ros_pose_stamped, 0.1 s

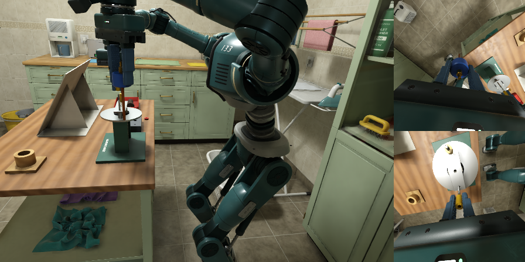R 474 9 257, -1 0 -100, -100 -2 1, 15. L 421 318 356, 1 0 -100, 62 -79 0, 39. Base. Camera 353 859 469, -17 -90 -40, -99 16 6
right_pose: {position: {x: 0.4737, y: 0.0091, z: 0.2565}, orientation: {x: 0.716, y: -0.698, z: -0.003, w: 0.003}}
right_gripper: {position: 0.0150}
left_pose: {position: {x: 0.4211, y: 0.3178, z: 0.3562}, orientation: {x: -0.945, y: -0.326, z: -0.005, w: 0.001}}
left_gripper: {position: 0.0386}
base: {forward: 0.0000, left: 0.0000, turn_left: 0.000}

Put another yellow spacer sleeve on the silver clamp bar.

right_pose: {position: {x: 0.4732, y: 0.0082, z: 0.2525}, orientation: {x: 0.716, y: -0.698, z: -0.003, w: 0.003}}
right_gripper: {position: 0.0000}
left_pose: {position: {x: 0.4212, y: 0.3176, z: 0.3566}, orientation: {x: -0.945, y: -0.326, z: -0.005, w: 0.001}}
left_gripper: {position: 0.0000}
base: {forward: 0.0000, left: 0.0001, turn_left: 0.000}
